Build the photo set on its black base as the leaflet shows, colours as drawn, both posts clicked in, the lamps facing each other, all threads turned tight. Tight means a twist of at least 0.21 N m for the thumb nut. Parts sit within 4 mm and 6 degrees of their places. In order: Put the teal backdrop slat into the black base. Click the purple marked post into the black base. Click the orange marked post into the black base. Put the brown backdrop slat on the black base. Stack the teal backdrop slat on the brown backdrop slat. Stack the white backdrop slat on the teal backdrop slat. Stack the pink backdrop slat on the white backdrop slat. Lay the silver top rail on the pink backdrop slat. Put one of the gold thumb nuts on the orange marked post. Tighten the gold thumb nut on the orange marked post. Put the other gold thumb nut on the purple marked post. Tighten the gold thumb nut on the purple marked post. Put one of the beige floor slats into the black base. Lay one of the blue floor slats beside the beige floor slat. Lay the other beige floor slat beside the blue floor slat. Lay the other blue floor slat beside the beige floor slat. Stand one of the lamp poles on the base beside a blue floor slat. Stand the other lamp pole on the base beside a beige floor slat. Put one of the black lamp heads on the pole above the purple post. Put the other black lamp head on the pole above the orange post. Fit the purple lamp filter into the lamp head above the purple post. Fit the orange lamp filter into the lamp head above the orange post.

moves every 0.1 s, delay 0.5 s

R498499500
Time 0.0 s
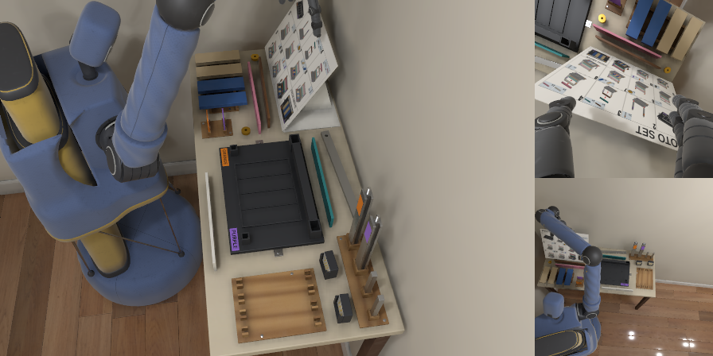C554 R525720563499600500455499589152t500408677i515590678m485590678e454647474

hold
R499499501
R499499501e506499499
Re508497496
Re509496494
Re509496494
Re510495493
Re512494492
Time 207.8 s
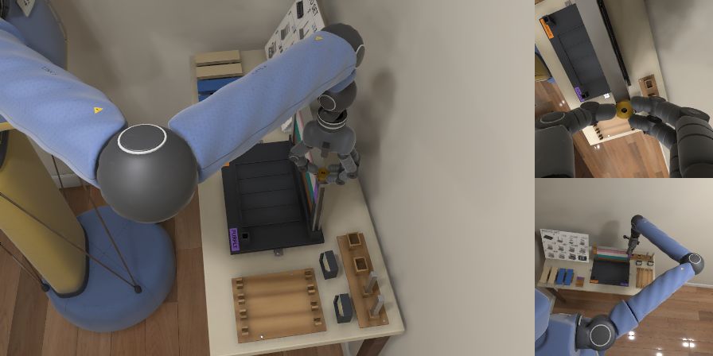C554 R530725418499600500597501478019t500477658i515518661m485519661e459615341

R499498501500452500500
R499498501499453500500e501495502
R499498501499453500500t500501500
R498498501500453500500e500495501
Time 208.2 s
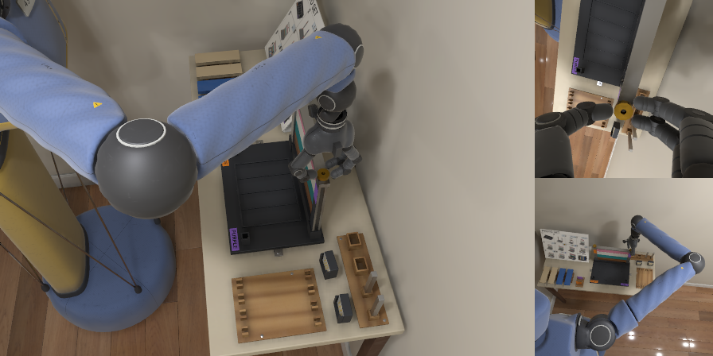C554 R530725418500600500591500541029t500473658i515524661m485524661e459613341

R499498501500453500500
R499498500500453500500e500495501
R498499500500452500500
R498498501500453499500e500495502
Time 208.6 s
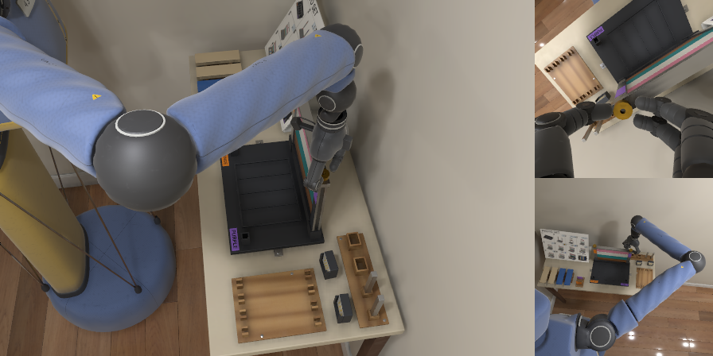C554 R530725418500600500541500591031t500472658i515525661m485526661e459610342

R499498502500453499500
R499497502500453500500
R498499501499453500500e502494504
R498499501499453500500
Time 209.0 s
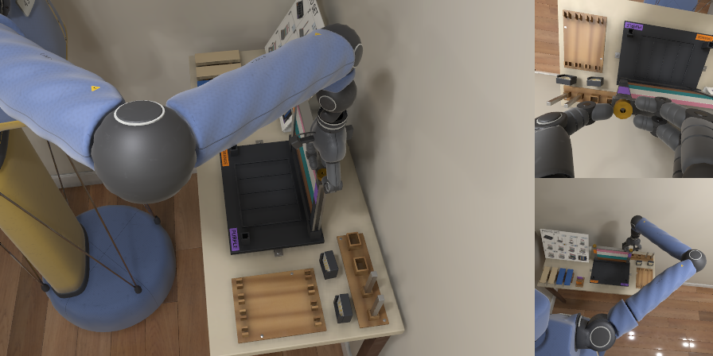C554 R530725417500600500470500596030t500473658i515525661m485526661e459607343

R499498501500452500500e501494503
R499498500500452500500
R498498500500453500500e500494502
R498498501500453500500
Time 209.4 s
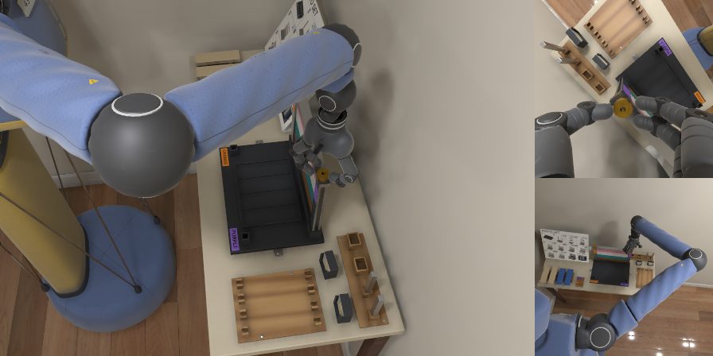C554 R530725418500600500415500553030t500473658i515525661m485526661e459605344

R499498501500452500500e501492504
R499498501500453500500
R499498502500453499500
R498498501500452499500e501492505
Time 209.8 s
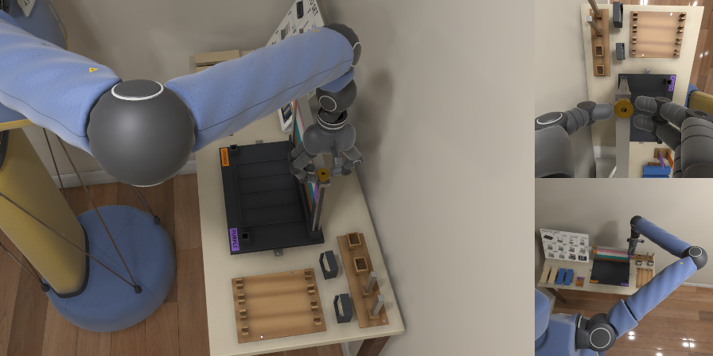C554 R530725417500600500401500483030t500473658i515525661m485526661e459601345

R498498500500452500500
R499497501500453500500
R498499501500454500500e502493506
R498499501500453500500
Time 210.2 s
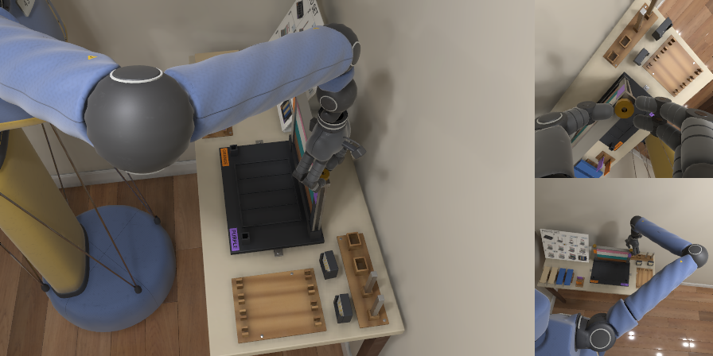C554 R530725417499600500430500429030t500473658i515526661m485526661e459597347

R498498501500452500500
R498498501500453500500e502491507
R499498501500468500500
hold
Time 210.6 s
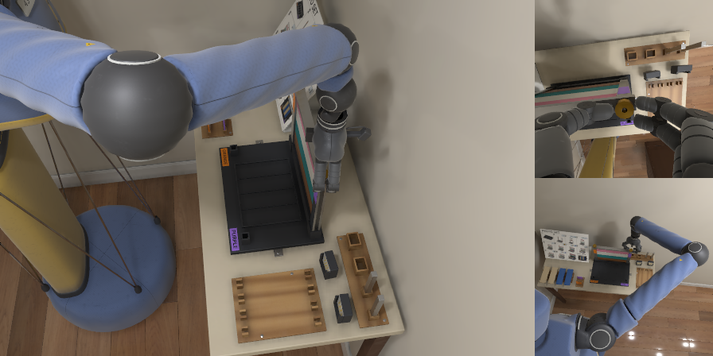C554 R530725417500600500503500400030t500473658i515526661m485526661e459593349

R498498501500498500500
hold
hold
R499499501500502499500t500502500i500497499m500497499e501508497
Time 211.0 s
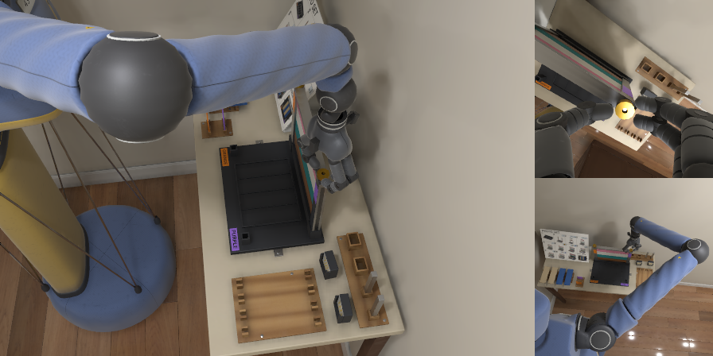C554 R530725417499600500566500425030t500473658i515526661m485526661e459588351

R499499501500503499500t500505500i500494499m500494499e501511496
R498498501500504500500e502509498
R498498501500505500500i500495500m500495500
R499499501500508500500t500503500i500495500m500495500
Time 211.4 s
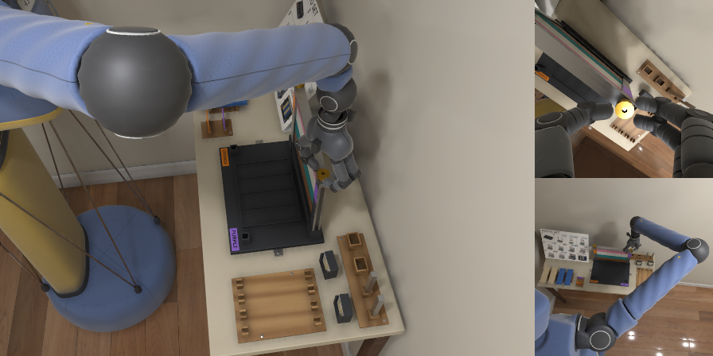C554 R530725417499600500570501428030t500473658i515526661m485526661e459587352

R499499501500514500500t500499500i500495500m500495500
R499499501500528500500t500500499i500499499m500499499
R498499501500541500500t500505497i500496497m500496497
R498499501500547500500t500511495i500493496m500493496e501511496
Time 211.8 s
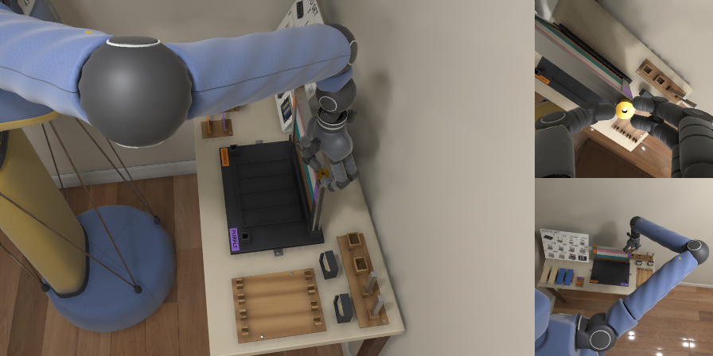C554 R530725417500600500567500426022t500477658i515521660m485521660e459589350

R498499501500548500500t500512494i500492495m500491495
R498499501500548500500t500513495i500490496m500490496
R498499501500548500500t500512494m500489495e501511497
R499499501500548500500i500489495
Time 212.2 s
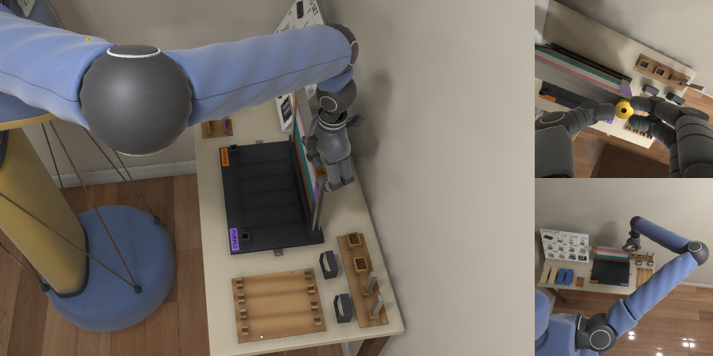C554 R530725417500600500539500408018t500477658i515518660m485518660e459592349

R498499501500549500500
R498499502500549500500e502511498
R498500502500548500500
R499500501500548500500
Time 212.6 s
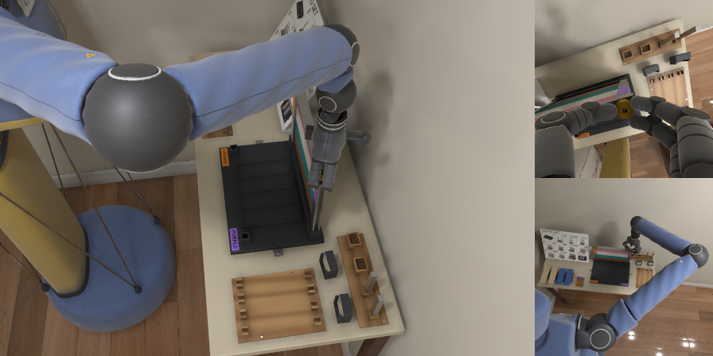C554 R530725417500600500468500405017t500479658i515518660m485519660e459596347

R498500502500548500500e501509498
R497500502500549500500
R498500502500549500500
R498500502500548500500e502509499
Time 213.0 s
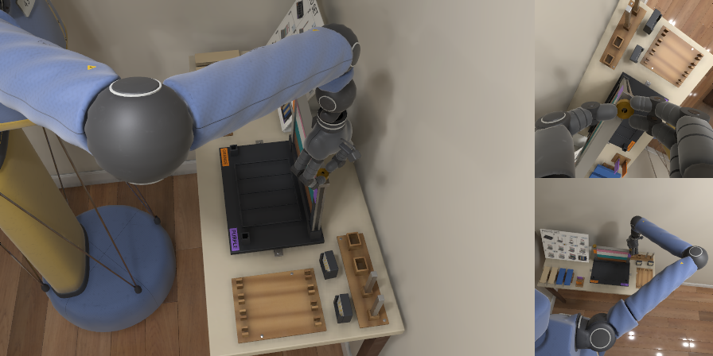C554 R530725418500600500413500451017t500479658i515518660m485519660e459600345

R498500502500547500500
R497500503500548500500
R498500503500548500500e502509500
R498500503500548500500
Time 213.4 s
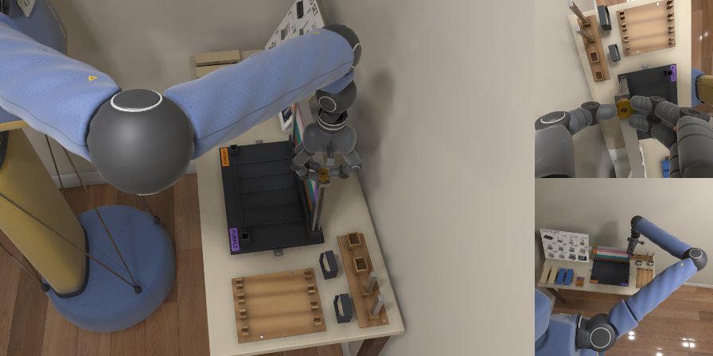C554 R530725417500600500403500522017t500478658i515518660m485518660e459603344

R498499503500548500500e501508499
R498499502500548500500
R498500503500548500500e501508499
R498500503501548500500
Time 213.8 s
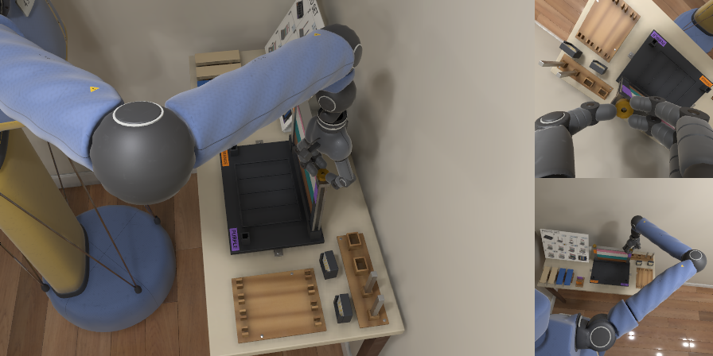C554 R530725417500600500442500581017t500478658i515518660m485517660e459607343

R498499503501548500500e500508498
R498499503500548500500
R498499503500548500500e501508499
R498499503500548500500
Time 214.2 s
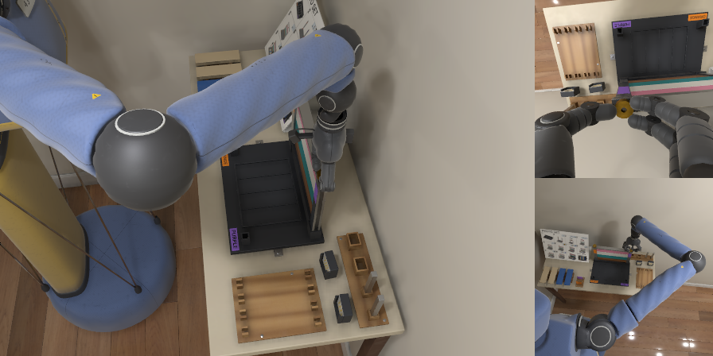C554 R530725417500600499511501599017t500478658i515518660m485517660e459609343

R498499503500548500500e500507498
R498499503500548500500
R498499503500547500500e501506500
R498499503500546500500
